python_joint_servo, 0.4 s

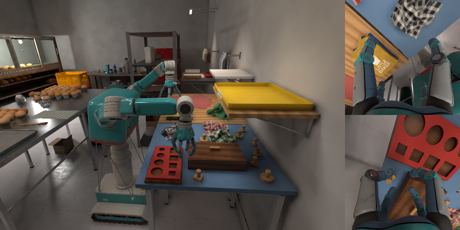R joints 123 78 -116 63 -60 92 113, 530 -511 127, -2 1 -100, 36 93 0, 48, tips 0 -32 123, 29 0 123, 0 29 123, -30 0 123. L joints 132 37 -79 81 -54 98 -15, 418 17 220, 0 0 -100, 0 -100 0, 126, tips 0 73 123, 73 0 123, 0 -73 123, -73 0 123. Torso joints 245. Base. Camera 547 -1167 567, -9 92 -38, 100 9 -2
right.servo_j([2.151, 1.370, -2.032, 1.102, -1.053, 1.608, 1.981])
right.gripper.move(0.048)
right.move_thumb(0.000, -0.032, 0.123)
right.move_index(0.029, 0.000, 0.123)
right.move_middle(0.000, 0.029, 0.123)
right.move_ring(-0.030, 0.000, 0.123)
left.servo_j([2.306, 0.638, -1.387, 1.407, -0.948, 1.713, -0.262])
left.gripper.move(0.126)
left.move_thumb(0.000, 0.073, 0.123)
left.move_index(0.073, 0.000, 0.123)
left.move_middle(0.000, -0.073, 0.123)
left.move_ring(-0.073, 0.000, 0.123)
torso.move(0.245)
base.move(0.000, 0.000, 0.000)

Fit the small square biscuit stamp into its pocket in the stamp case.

right.servo_j([1.947, 1.129, -2.000, 0.618, -0.978, 1.620, 1.870])
right.gripper.move(0.056)
right.move_thumb(0.000, -0.035, 0.124)
right.move_index(0.035, 0.000, 0.123)
right.move_middle(0.000, 0.035, 0.123)
right.move_ring(-0.035, 0.000, 0.123)
